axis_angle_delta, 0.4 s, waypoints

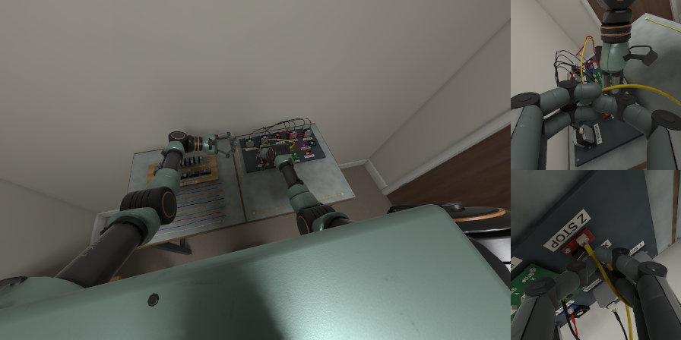R 626 -170 56, 53 14 -84, 44 80 41, 0, tips 0 -6 146, 12 7 147, -12 6 147. L 606 -39 218, 0 -95 -31, -77 20 -61, 0, tips 0 5 130, 12 -3 131, -12 -3 131. Base. Camera 120 -15 812, 50 -11 -86, -22 -98 0

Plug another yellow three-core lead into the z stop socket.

right position: -0.4 -0.1 -0.1; thumb: 0.0 0.7 -0.2; index: 0.0 -0.6 -0.1; middle: 0.0 -0.6 -0.2
left position: 0.0 0.0 0.0; gripper: 0.1; thumb: 0.0 -1.4 -1.1; index: 0.0 1.2 -0.8; middle: 0.0 1.2 -0.9
base: 0.0 0.0 0.0
